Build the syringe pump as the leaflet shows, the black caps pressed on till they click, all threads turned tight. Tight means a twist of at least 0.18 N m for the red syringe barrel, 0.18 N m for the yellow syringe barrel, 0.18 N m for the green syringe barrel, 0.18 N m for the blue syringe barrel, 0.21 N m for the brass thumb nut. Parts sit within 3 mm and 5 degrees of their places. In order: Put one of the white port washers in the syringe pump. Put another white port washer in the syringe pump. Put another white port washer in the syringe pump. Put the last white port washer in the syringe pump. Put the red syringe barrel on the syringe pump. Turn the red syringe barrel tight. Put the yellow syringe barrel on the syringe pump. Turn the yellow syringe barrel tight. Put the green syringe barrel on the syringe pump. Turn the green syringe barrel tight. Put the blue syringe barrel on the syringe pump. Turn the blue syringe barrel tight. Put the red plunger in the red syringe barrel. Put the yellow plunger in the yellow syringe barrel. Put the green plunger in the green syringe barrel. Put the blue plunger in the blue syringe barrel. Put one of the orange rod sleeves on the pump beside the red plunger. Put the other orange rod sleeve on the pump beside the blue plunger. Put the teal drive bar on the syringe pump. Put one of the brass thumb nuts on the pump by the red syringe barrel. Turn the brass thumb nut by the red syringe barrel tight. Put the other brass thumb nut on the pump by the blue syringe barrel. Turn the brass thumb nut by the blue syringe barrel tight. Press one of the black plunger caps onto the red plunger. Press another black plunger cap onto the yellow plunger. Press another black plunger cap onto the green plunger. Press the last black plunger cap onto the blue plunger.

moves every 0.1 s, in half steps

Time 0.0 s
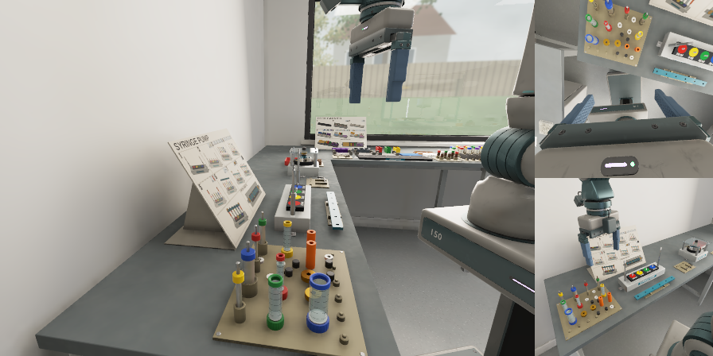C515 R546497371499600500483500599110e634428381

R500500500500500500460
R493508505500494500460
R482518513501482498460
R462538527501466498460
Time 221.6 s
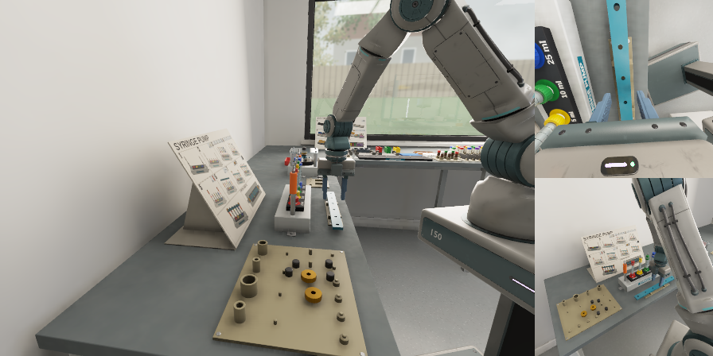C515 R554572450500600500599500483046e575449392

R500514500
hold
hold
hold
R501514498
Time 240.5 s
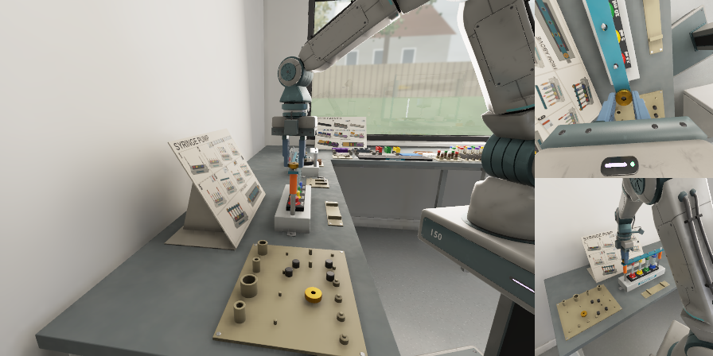C515 R517537421499600500591501458029e586441379

R503504499501616498500
R503504499501616498500
R503504499499614497500
R503504499499614497500
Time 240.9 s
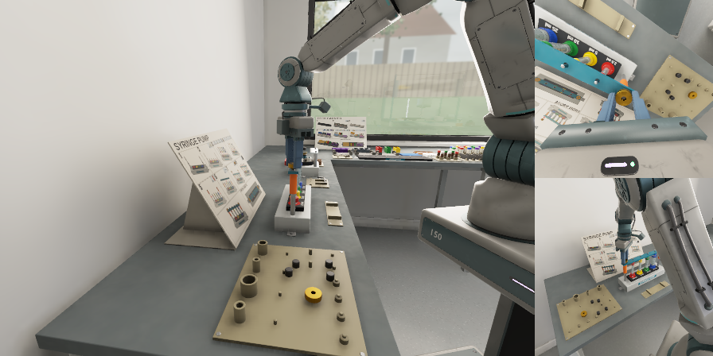C515 R517537421499600500532500405029e583443373

R504504497499616497500
R504504497499616497500
R504502497499608497500
R504502497499570497500
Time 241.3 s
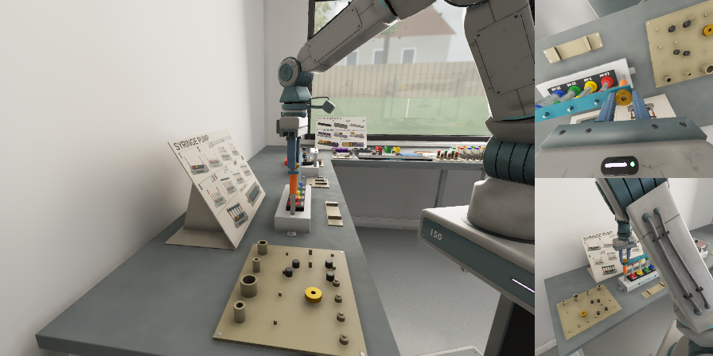C515 R517537421499600500458500409029e580447367

R504502497499530497500
hold
hold
R503502499500500500513
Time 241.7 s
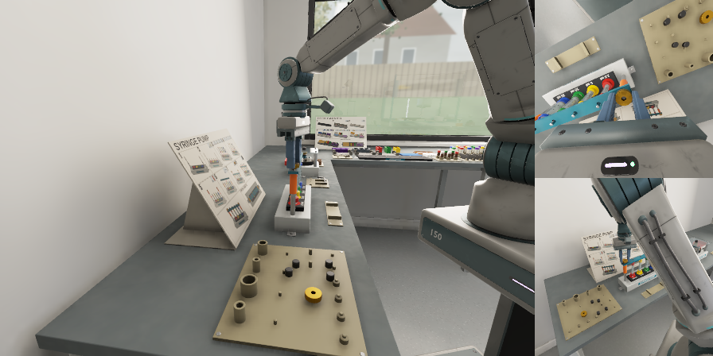C515 R517537421499600500453500412029e579448366

R500502500500492500500
R500502500499456497500
R499500502498414499500
R500500500500392500500
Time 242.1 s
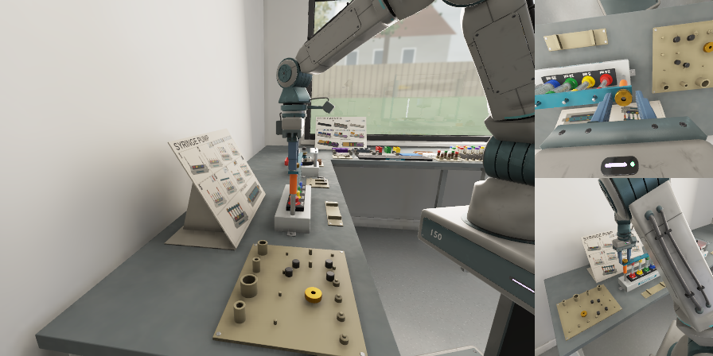C515 R517538421500600500491500400042e580446368

R502500501499388502500
R501500498500386500500
R500500500499386502500
R500498500499386502500
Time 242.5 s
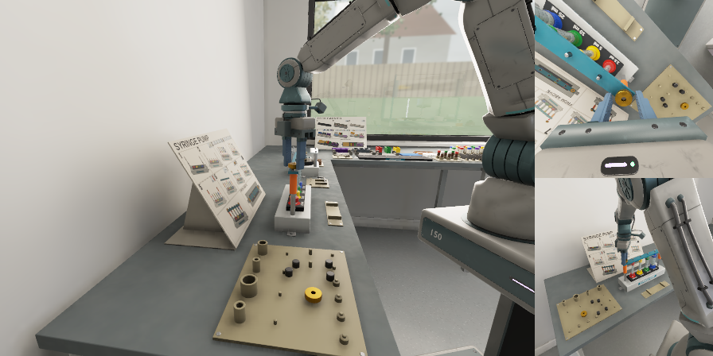C515 R517538421500600500565500424042e584443375

R500498500498386499500
R500500500500386500500
R500500500500386500500
R500500500499388502500
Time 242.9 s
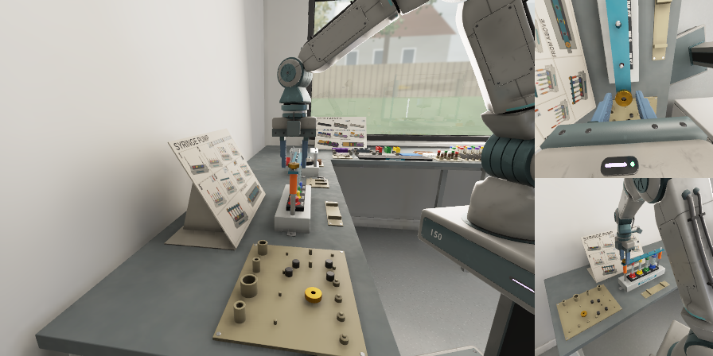C515 R517538421500600500599500484042e586441381

R500500500497388501500
R500500500498386499500
R500500500500386500500
R500500500500386500500
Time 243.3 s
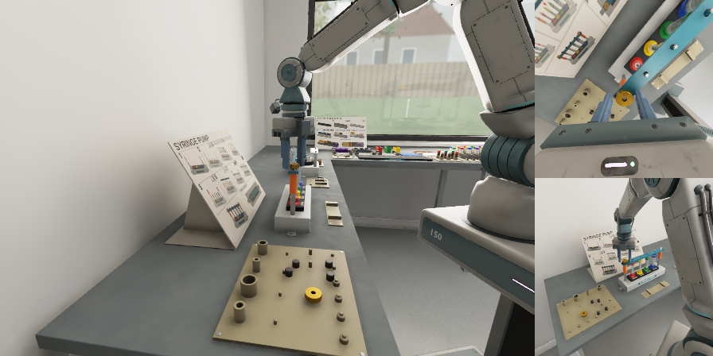C515 R517538421500600500574500568042e588440386

R500500500500386500500
R500498500498386499500
R500498500497388501500
R500500500497388501500
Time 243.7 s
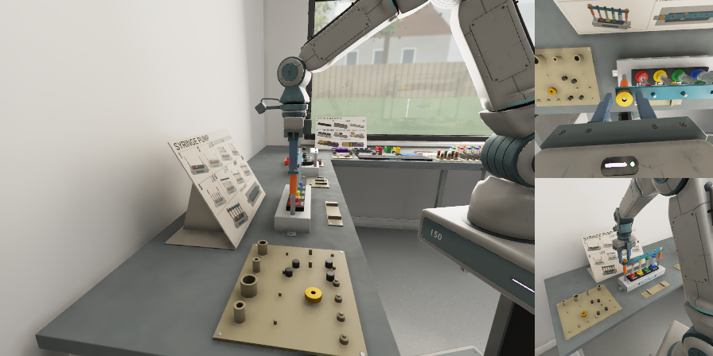C515 R517537421500600500512500599042e590440390

R500500500499386502500
R500500500500386500500
R502500501500386500500
R500500500500386500500
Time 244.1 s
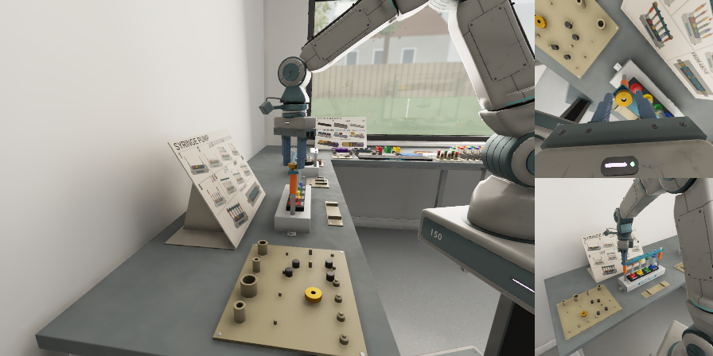C515 R517538421500600500430500571042e591439394

R500500500499386502500
R500500500499388502500
R500500500500388500500
R500500500500386500500
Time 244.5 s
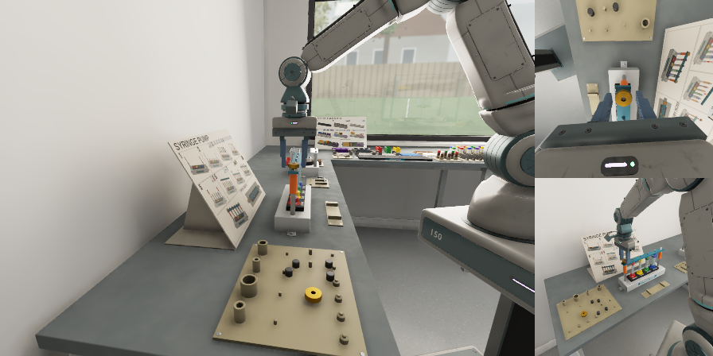C515 R517538421500600500400500499042e593439398

R500500500498386499500
R502500501498386499500
R500500500500386500500
R500500500499386502500
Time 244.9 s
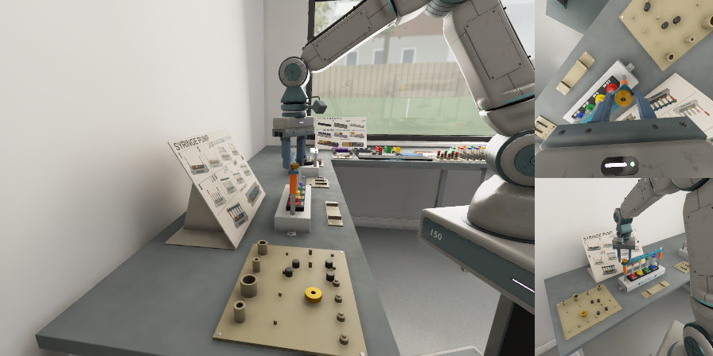C515 R517538421500600500431500427042e594439401

R500500500497394501500
R500500500498432499500
R498500499500472500500
hold
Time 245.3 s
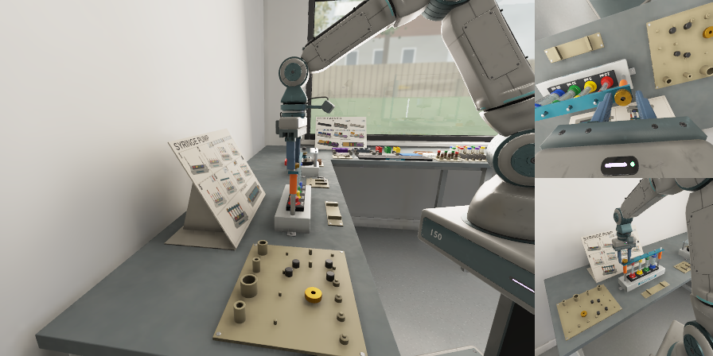C515 R517538421500600500466500406042e594440404

R500500500500500500460
R502500501500502500460
R501500498500500500471
R501500498500500500500
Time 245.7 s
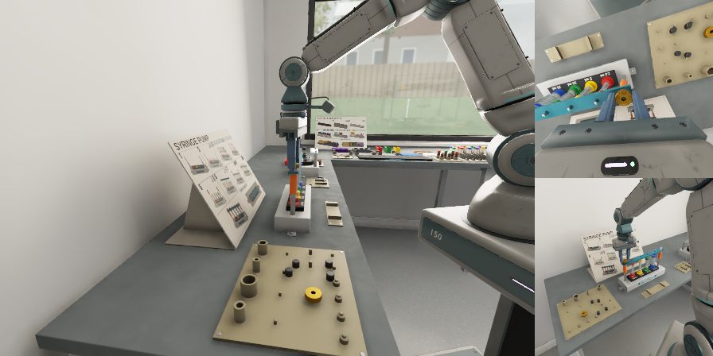C515 R517538421500600500466500406029e594440404

R501500498500508500500
R501500498500546500500
R501500498500586500500
R501500498500608500500
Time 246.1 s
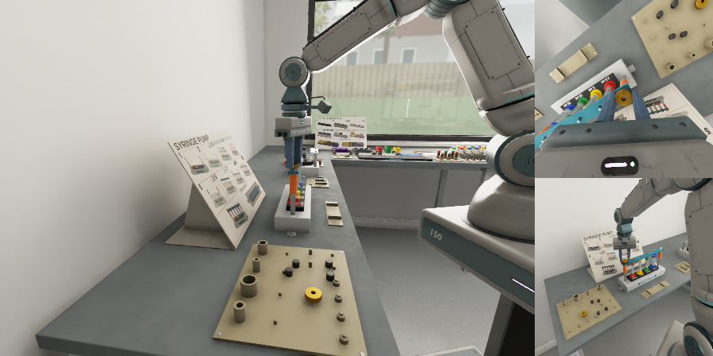C515 R517538421500600500432500426029e594439403

R501500498500614500500
R499500497501614498500
R499500497501614498500e490498472
R499500497501614498500
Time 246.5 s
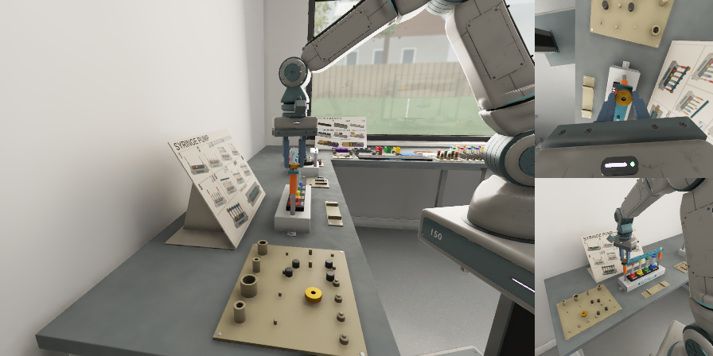C515 R517538421500600499400500497029e593439398

R499500497501614498500
R499500497501614498500
R499500497501614498500
R499500497501614498500
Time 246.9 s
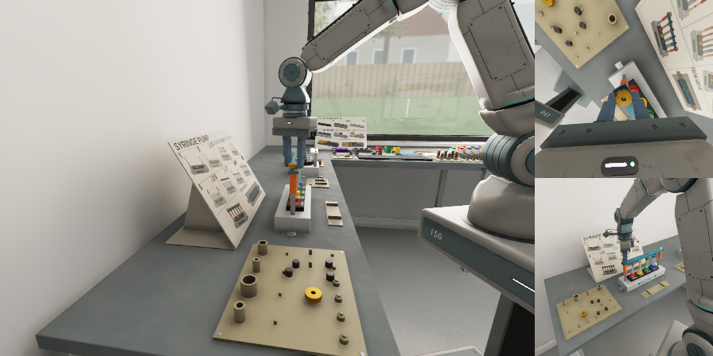C515 R517538421500600500429500570029e591439394

R498500499500614500500
R498500499500614500500
R498500499501614498500
R498500499501614498500
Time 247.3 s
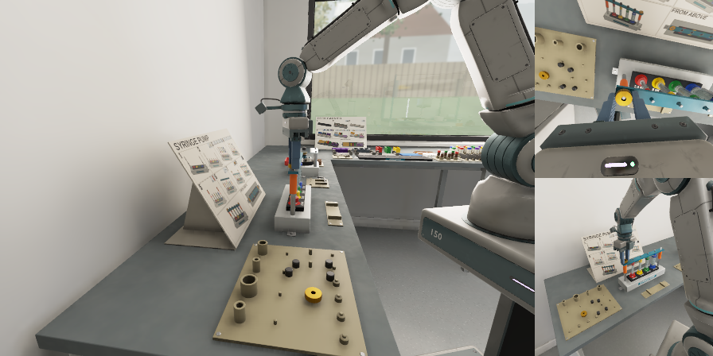C515 R517538421500600500491500600029e590439390

R498500499500614500500
R498500499502614501500
R498500499503614499500
R498500499503614499500
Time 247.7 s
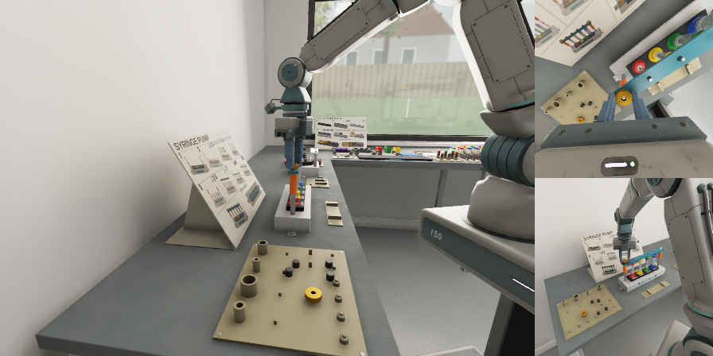C515 R517538421500600500573500569029e589440386

R497500501501614498500
R497500501501614498500
R499500502503614499500
R499500502503614499500
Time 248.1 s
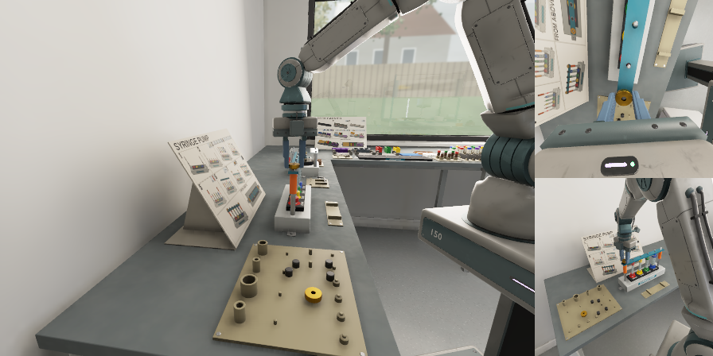C515 R517538421500600500600500496029e587441382

R499500502501614498500
R500500500501614498500
R500500500501614498500
R500500500501614498500
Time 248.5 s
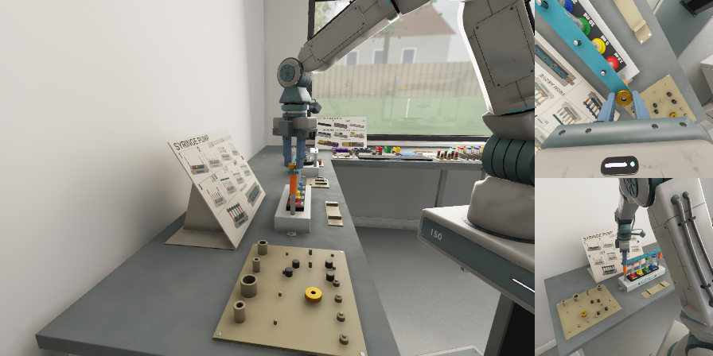C515 R517538421500600500566500425029e585442377

R500500500501614498500e481516464
R500500500501614498500
R500500500501614498500
R500500500501614498500
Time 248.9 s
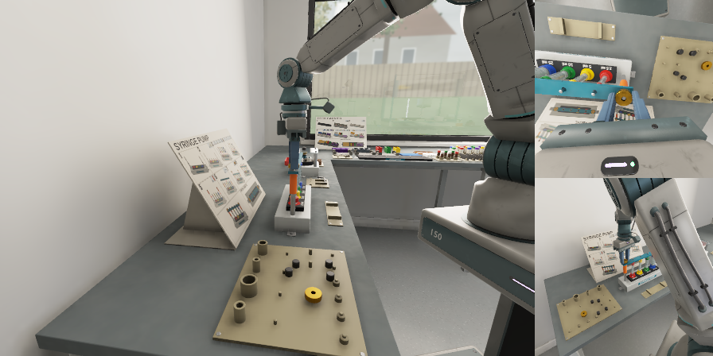C515 R517538421500600500492500400029e581445370

R500500500501606498500
R500498500501568498500
R500498500500528500500
hold
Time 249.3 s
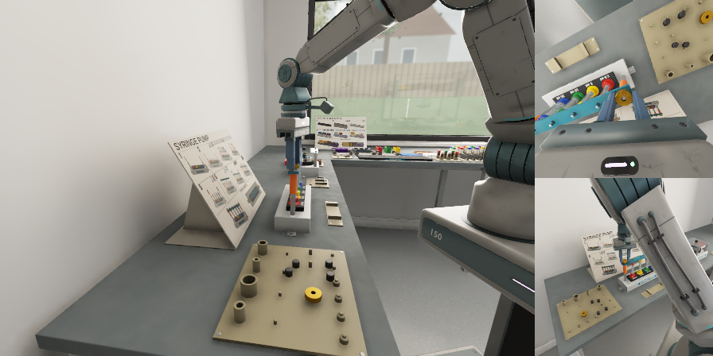C515 R517538421500600499453499412029e578448366

hold
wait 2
R500498500500498500513
hold
hold
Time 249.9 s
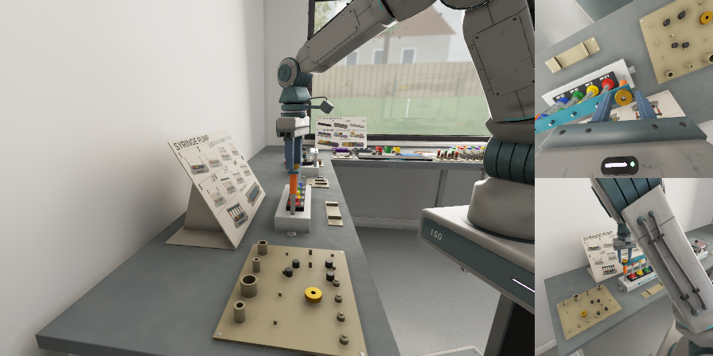C515 R517538421500600500453500412042e579448366

hold
R499502502500476500500
R500502500500434500500
R500500500500402500500
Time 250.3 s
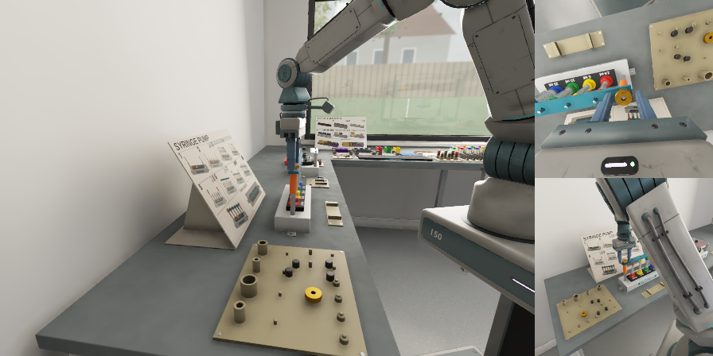C515 R517538421500600500472500404042e579447367

R502498501499388502500
R500500500499386502500
R500500500499386502500
R500500500500386500500
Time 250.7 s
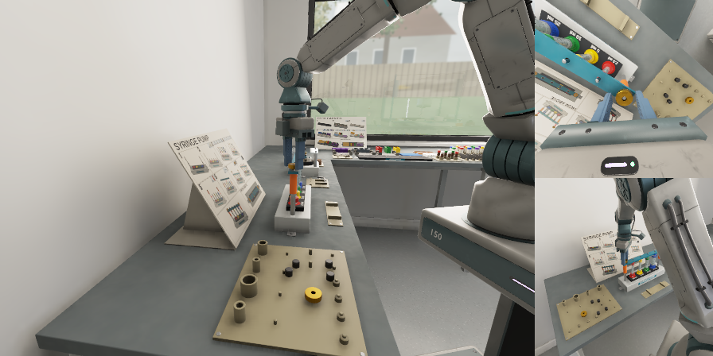C515 R517538421500600500557500418042e583443374

R500498500500386500500
R500500500500386500500
R500500500497388501500
R501500498497388501500
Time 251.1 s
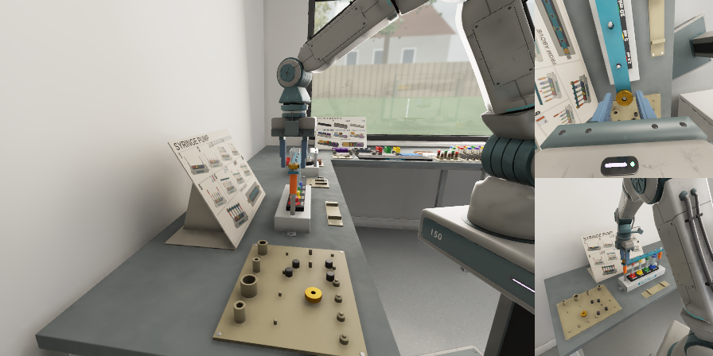C515 R517538421500600500599500484042e586441380

R500500500500386500500
R501500498500386500500
R500500500500386500500
R500500500497386501500
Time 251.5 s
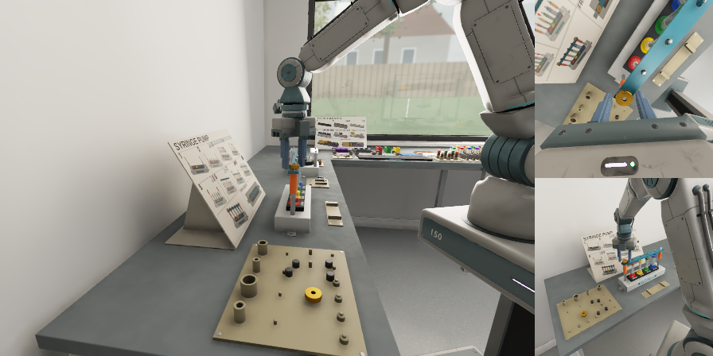C515 R517538421500600500586500552042e588440385

R500500500497386501500
R500500500500388500500
R500500500500386500500
R500500500500386500500
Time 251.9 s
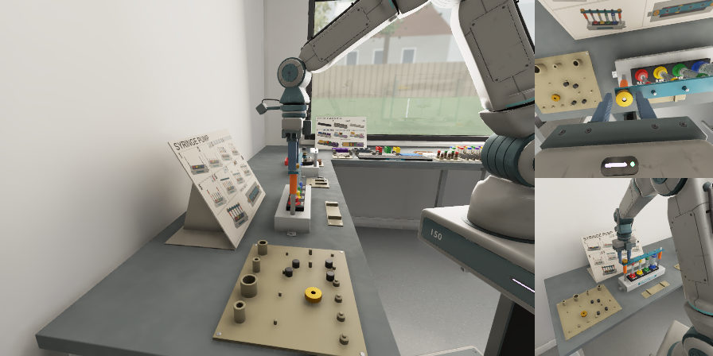C515 R517538421500600500512500599042e589440389

R500498500497386501500
R500500500497386501500
R500500500500386500500
R500500500500388500500
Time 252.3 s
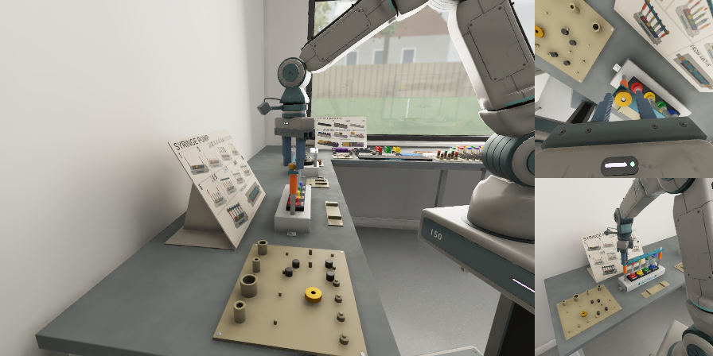C515 R517538421500600500437500578042e591439393

R501500498500388500500
R500500500499386502500
R500500500499386502500
R500500500498386499500
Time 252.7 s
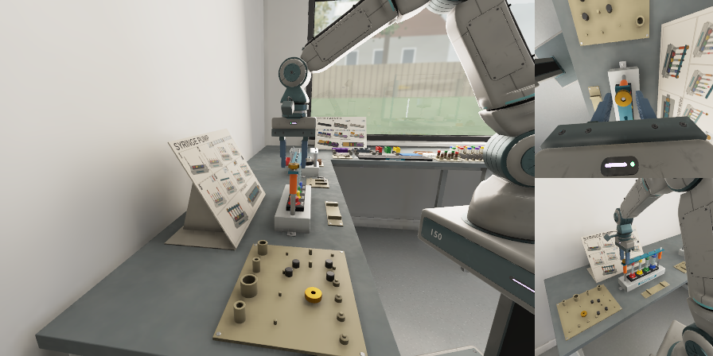C515 R517538421500600500400500509042e592439397

R500500500500386500500
R500500500500386500500
R503500499500388500500
R500500500498388499500
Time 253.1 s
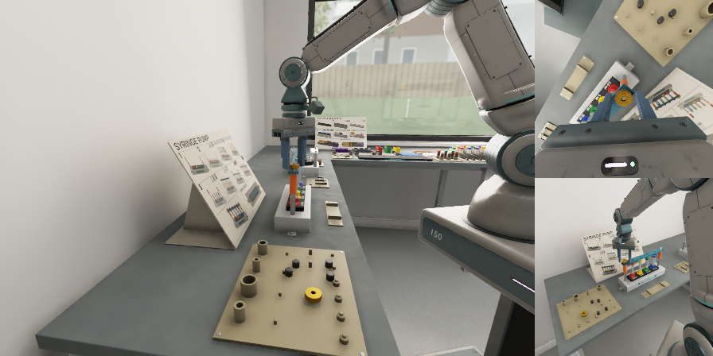C515 R517538421500600500424500435042e593439401

R500500500497386501500
R500500500497410501500
R501500498500452500500
hold
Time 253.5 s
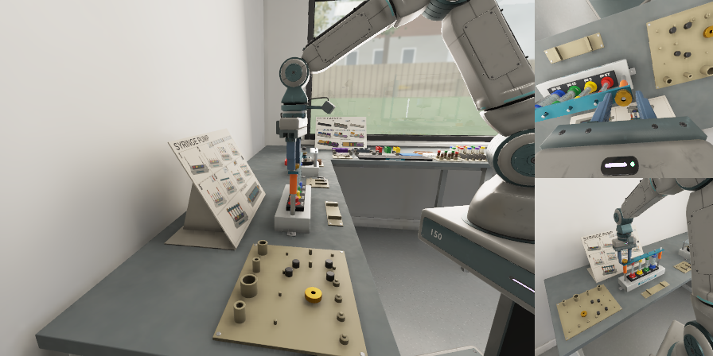C515 R517538421500600500466500406042e594440404

hold
R500500500500502500460
R500500500500502500460
R500500500500500500463
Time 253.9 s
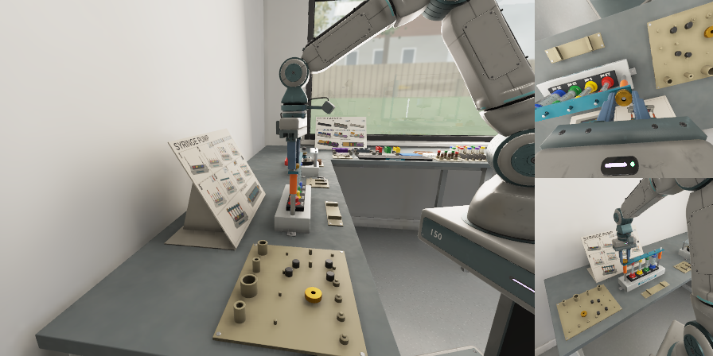C515 R517538421500600500466500406028e594440404

hold
R498500499500524500500
R498500499500568500500
R498500499500600500500
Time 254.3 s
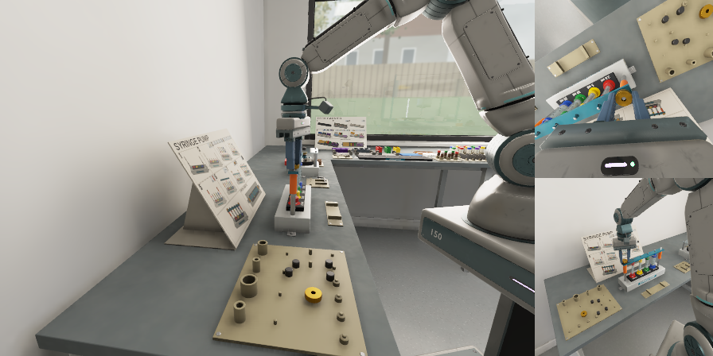C515 R517538421500600500440500420028e594440403

R498500499500612500500
R498500499502614501500
R498500499502616501500
R498500499502616501500
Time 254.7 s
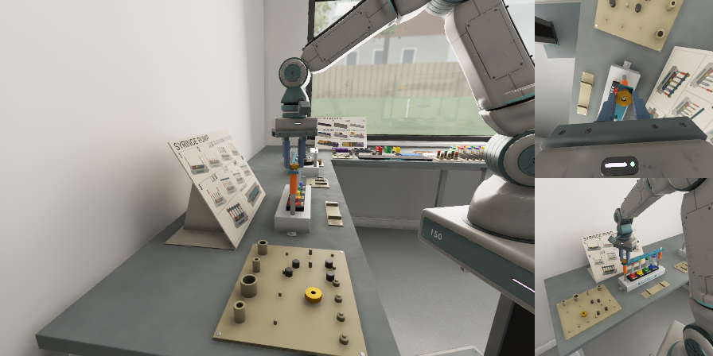C515 R517538421500600500401500487028e593439399

R498500499500614500500
R498500499500614500500
R498500499500614500500
R498500499501614498500
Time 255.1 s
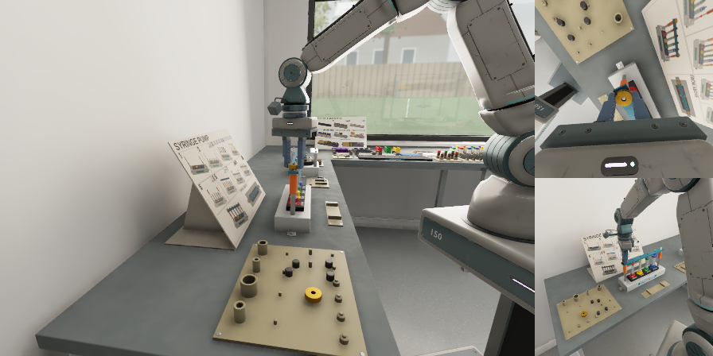C515 R517538421500600500422500562028e592439396

R498500499501614498500
R498500499500616500500e489502474
R498500499502616501500
R498500499502614501500
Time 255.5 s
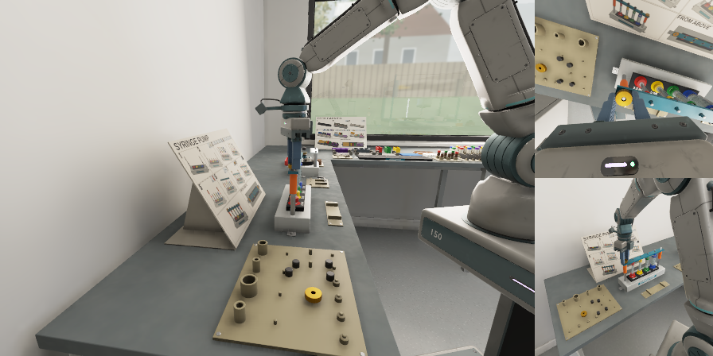C515 R517538421500600500481500598028e590439391

R498500499500614500500
R498500499501614498500
R498500499501614498500
R498500499500614500500
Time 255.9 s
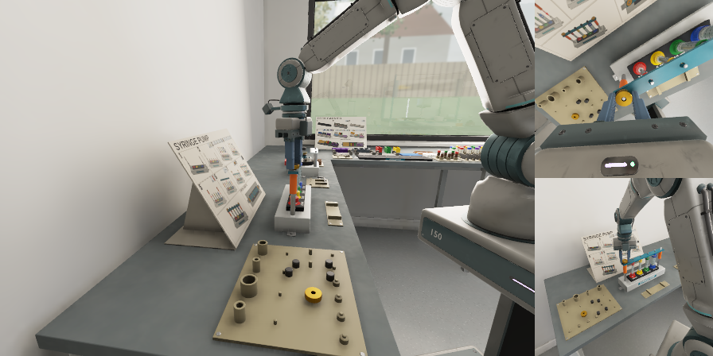C515 R517538421500600499565500576028e588440387

R498500499502614501500
R498500499503614499500
R498500499501614498500
R500500500501614498500
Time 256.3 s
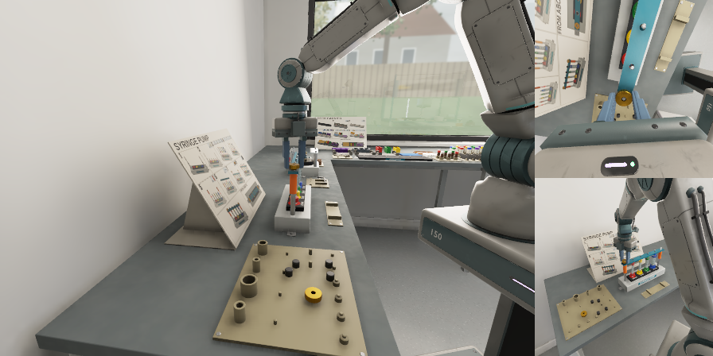C515 R517538421500600500599500515028e587441383

R499500502501614498500
R499500502501614498500
R499500502501614498500
R497500501501614498500
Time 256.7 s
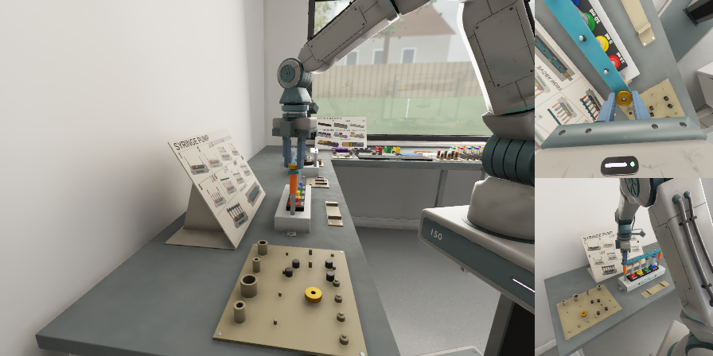C515 R517538421500600500580500440028e585442377

R497500501501614498500
R497500501500614500500
R497500501500614500500
R497500501500614500500
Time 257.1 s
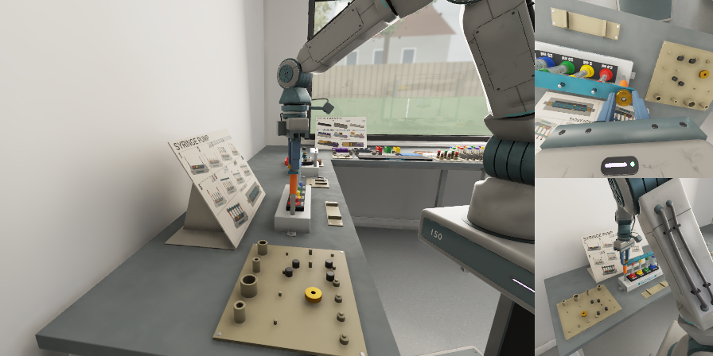C515 R517538421500600499502499400028e582445371

R499500502501614498500
R499500502501590498500
R499500502503546499500
hold
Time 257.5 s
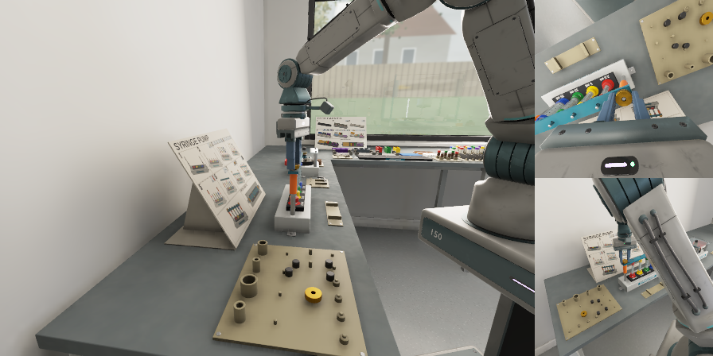C515 R517538421500600499453500412028e579448366

hold
R499500502500500500513
hold
hold
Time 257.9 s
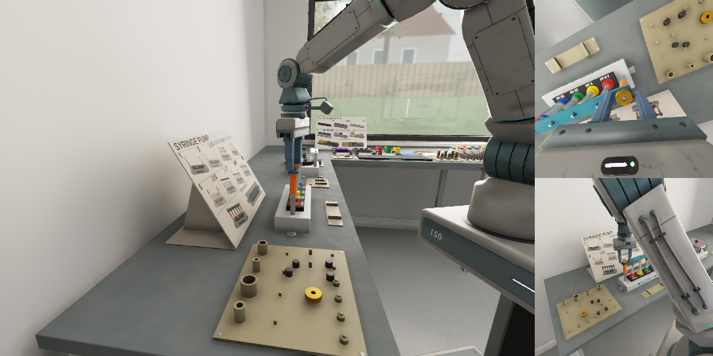C515 R517538421500600499453499412041e579448366

hold
R500500500500492500500
R500500500500456500500
R500498500500416500500
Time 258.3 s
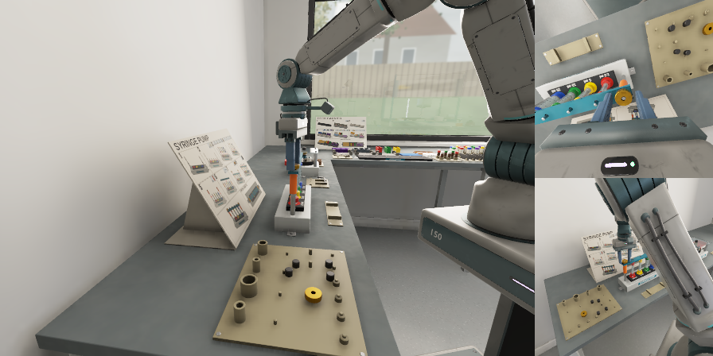C515 R517538421500600500471500404041e579447367

R502498501499394502500
R500500500499388502500
R500500500500388500500
R500500500500388500500
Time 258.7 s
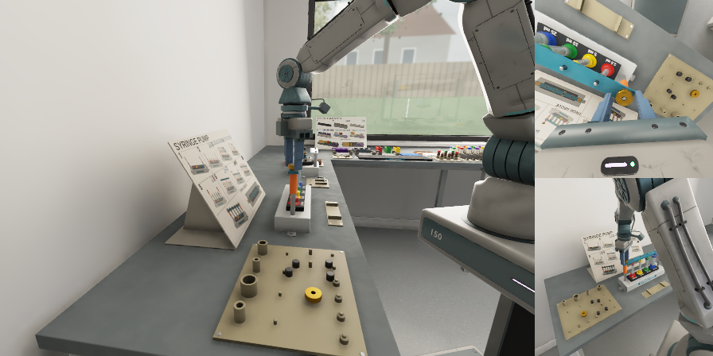C515 R517538421500600500538500408041e583444374

R500500500499388502500
R502500501499388502500
R500500500500390500500
R500500500498390499500
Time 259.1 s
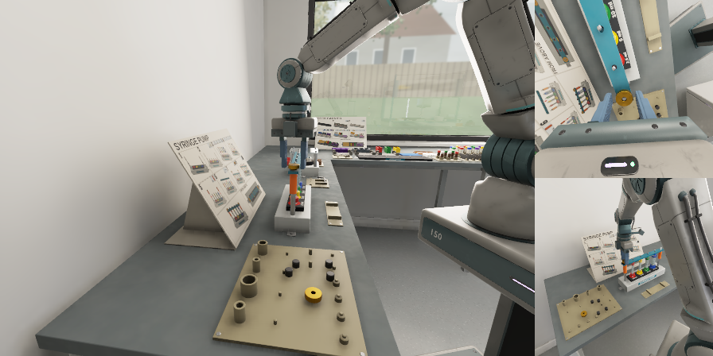C515 R517538421500600500592500462041e586442380

R500500500498388499500
R502500501499388502500
R501498498499388502500
R500500500500390500500
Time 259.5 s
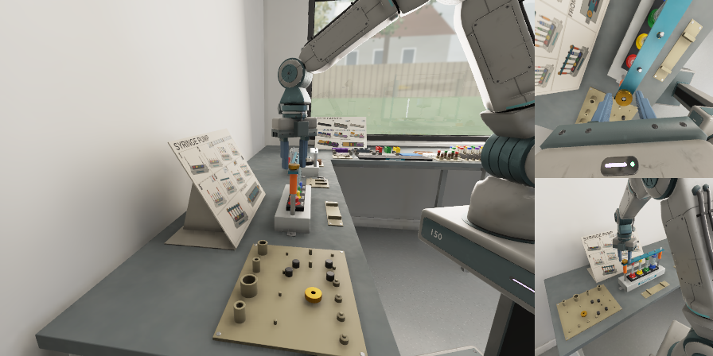C515 R517538421500600500592500539041e588440385

R498500499498390499500
R500500500498388499500
R502498501499388502500
R500500500499388502500
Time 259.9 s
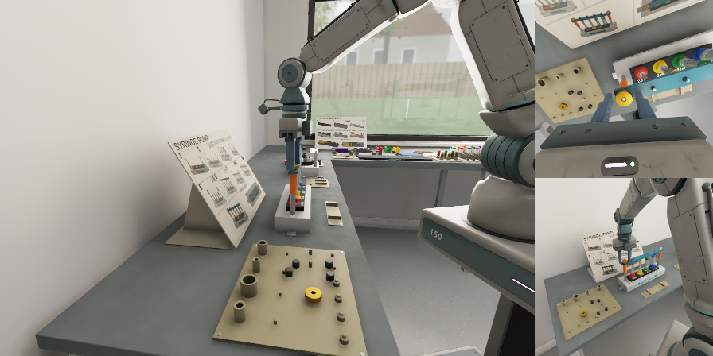C515 R517538421500600500528500596041e589440389

R500500500500388500500
R500500500500388500500
R500500500500390500500
R500500500498390499500
